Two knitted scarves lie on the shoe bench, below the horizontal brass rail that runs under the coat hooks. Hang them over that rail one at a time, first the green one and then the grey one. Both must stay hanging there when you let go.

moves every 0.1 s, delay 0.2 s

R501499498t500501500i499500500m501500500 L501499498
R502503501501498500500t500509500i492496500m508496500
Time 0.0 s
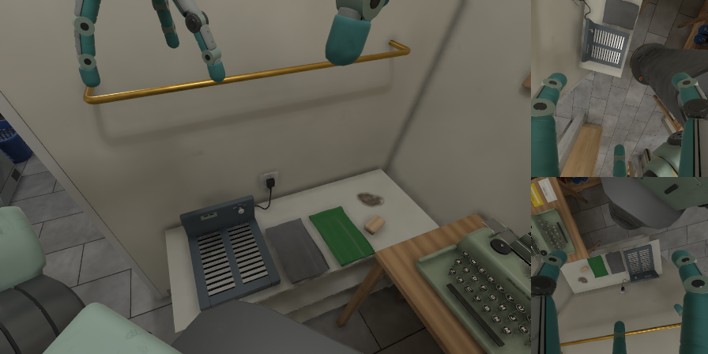C545 R526510294500600500409500542142t500418647i571541647m429541647e575477250 L465531330500600500591500459142t500582647i571459647m429459647e405503313 E525545

R505509506501494499500t500512500i490494500m510494500
R510518514503488498500t500511500i491494500m509494500
R514526521504483496500t500508499i491495499m509495499
R516532526505480495500t500506500i491495500m509495500
R517534529505478495500t500505500i491495500m509495500
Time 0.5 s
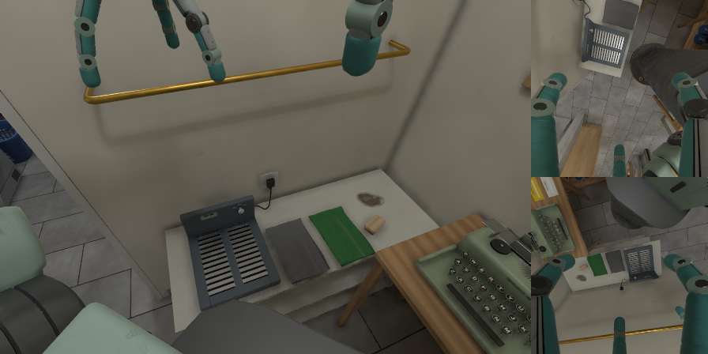C545 R528514298501600502406501534122t500431647i560535647m440535647e578479253 L466531330500600500591500459142t500582647i571459647m429459647e405503313 E525545

R517535529505478495500t500506500i490494500m510494500
R517535529505477495500t500507500i490494500m510494500
R518535529505478495500t500508500i490494500m510494500
R518535529505477495500t500508500i490494500m510494500
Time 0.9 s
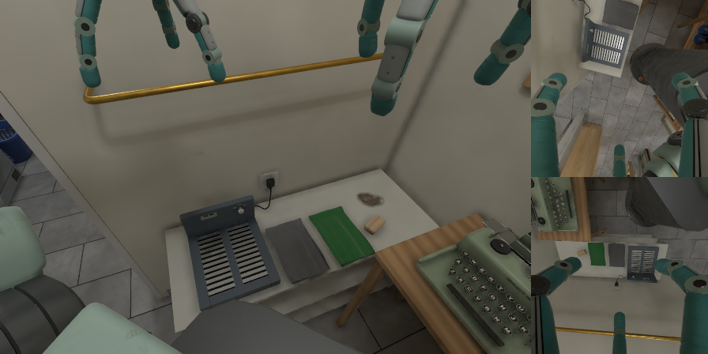C545 R533526308506599508401505509100t500438647i549528647m451528647e582485259 L466531330500600500591500459142t500582647i571459647m429459647e405503313 E525545

R518535529505478495500t500508500i490494500m510494500
R517535529505477495500t500508500i490494500m510494500
R517535529505478495500t500508500i489494500m511494500
R517534529504478495500t500511500i495497500m505497500
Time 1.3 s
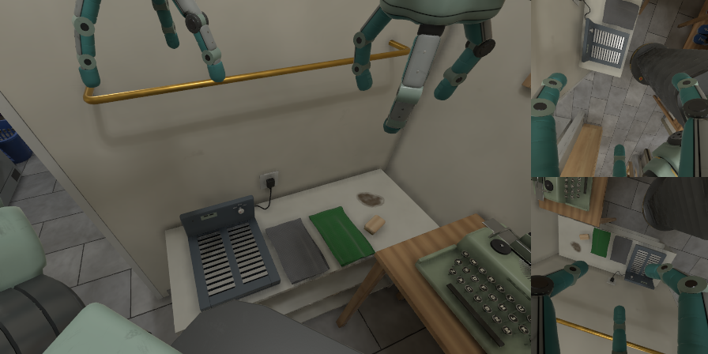C545 R539539319509598516402511482075t500448647i537521647m463521647e587492264 L465531330500600500591500459142t500582647i571459647m429459647e405503313 E525545

R518534529505478495500t500512500i495497500m505497500
R518534529505477495500t500512500i497498500m503498500
R518534529505477495500t500503499i495497498m505497498
R518535529505477495500t500511497i483490494m517490494
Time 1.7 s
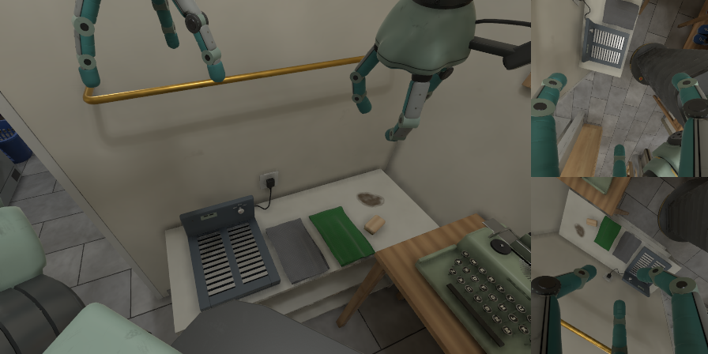C545 R545551330509597523411519458054t500461647i529517647m471517647e592500269 L465531330500600500591500459142t500582647i571459647m429459647e405503313 E525545

R518535530505478495500t500503499i497498499m503498499
R518534530505478495500t500511498i490494497m510494497
R518534530504478495500t500499502i508505503m492505503
R518534529504477495500
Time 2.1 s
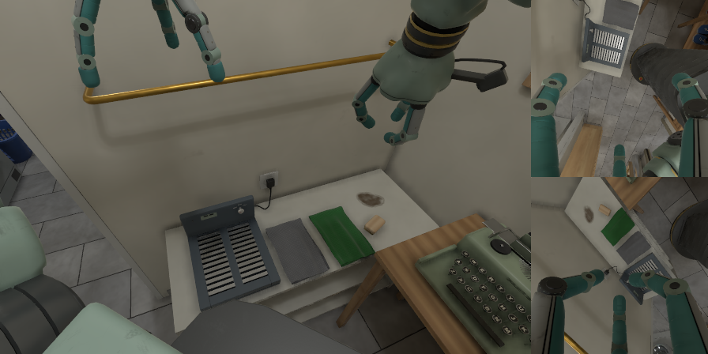C545 R551564341508595530427526437034t500470645i519511644m481511644e596509273 L465531330500600500591500459142t500582647i571459647m429459647e405503313 E525545

R518534530505477495500
R518534529505477495500
R518534530505478495500
R518534530505478495500
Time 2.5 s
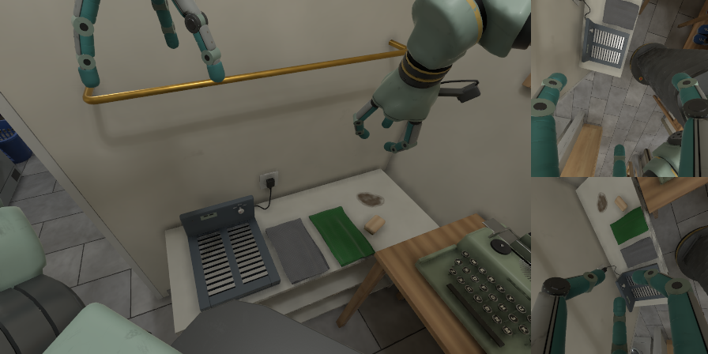C545 R557576352504593536449533421044t500469647i526515646m474515646e599519276 L465531330500600500591500459142t500582647i571459647m429459647e405503313 E525545

R519534530505478496500
R519534530505477496500
R519534530505477496500
R518533530505477495500
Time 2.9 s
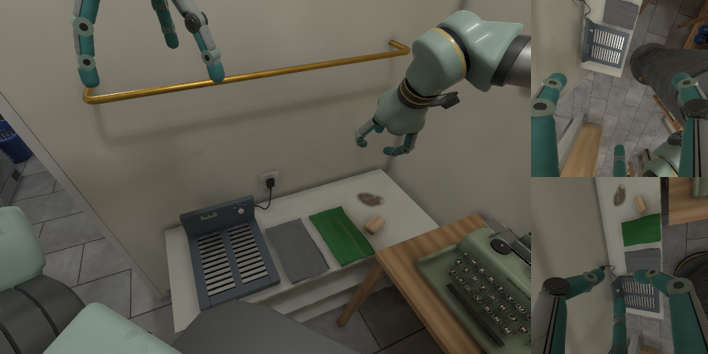C545 R563588364499591541473540412045t500469647i526515647m474515647e601530280 L465531330500600500591500459142t500582647i571459647m429459647e405503313 E525545

R518533530505478495500
R518533530504478495500
R518533530504478495500
R519532530504478495500
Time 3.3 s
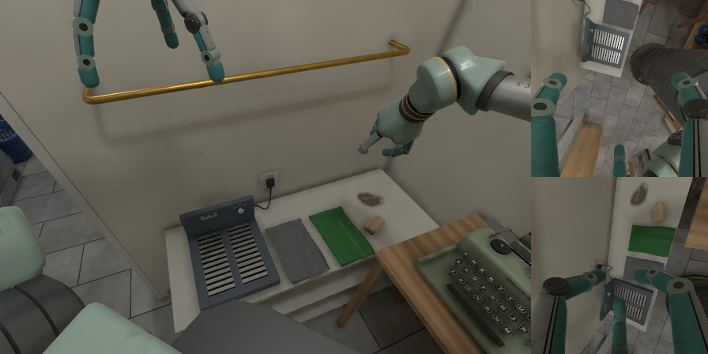C545 R569600375492589545500545411045t500469647i526515647m474515647e600542284 L465531330500600500591500459142t500582647i571459647m429459647e405503313 E525545

R516529526504480496500
R514523520504484497500
R509514512503489498500
R505506505
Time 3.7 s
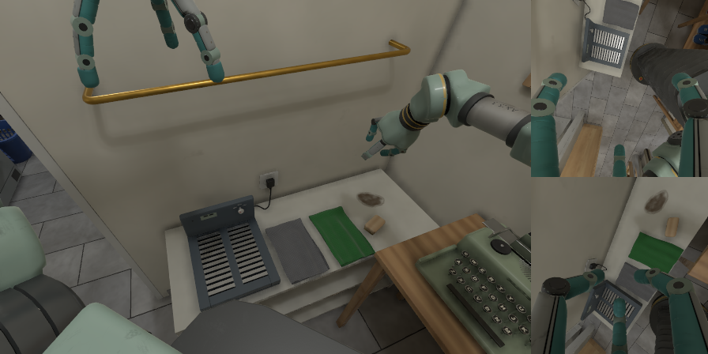C545 R574611385485588545524547415045t500469647i526515647m474515647e592553289 L465531330500600500591500459142t500582647i571459647m429459647e405503312 E525545

hold
hold
hold
hold
